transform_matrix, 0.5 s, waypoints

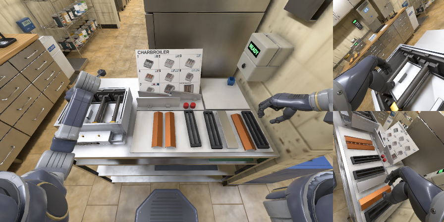R 395 -402 237, 0 0 -100, 77 64 0, 26, tips 15 27 125, 24 68 126, 6 67 126, -10 40 66, -21 39 60. L 538 417 166, 7 17 -98, -35 -92 -18, 26, tips 15 -26 125, 24 -67 125, 7 -67 125, -10 -40 66, -21 -39 60. Base. Head 0 52. Camera 108 -1 647, 61 0 -79, 0 -100 0
right matrix: -0.636 0.772 0.002 0.395 0.772 0.636 0.003 -0.402 0.001 0.003 -1.000 0.237; gripper: 0.026; thumb: 0.015 0.027 0.125; index: 0.024 0.068 0.126; middle: 0.006 0.067 0.126; ring: -0.010 0.040 0.066; little: -0.021 0.039 0.060
left matrix: 0.935 -0.349 0.066 0.538 -0.355 -0.920 0.165 0.417 0.004 -0.178 -0.984 0.166; gripper: 0.026; thumb: 0.015 -0.026 0.125; index: 0.024 -0.067 0.125; middle: 0.007 -0.067 0.125; ring: -0.010 -0.040 0.066; little: -0.021 -0.039 0.060
base: 0.000 0.000 0.000
head: 0.000 0.908

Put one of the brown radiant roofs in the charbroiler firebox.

right matrix: -0.636 0.772 0.002 0.395 0.772 0.636 0.002 -0.402 0.001 0.003 -1.000 0.237; thumb: 0.015 0.026 0.124; index: 0.024 0.067 0.125; ring: -0.010 0.040 0.065
left matrix: 0.547 -0.830 0.110 0.523 -0.837 -0.542 0.071 0.318 0.000 -0.131 -0.991 0.165; thumb: 0.015 -0.026 0.124; middle: 0.007 -0.066 0.125; little: -0.021 -0.039 0.059
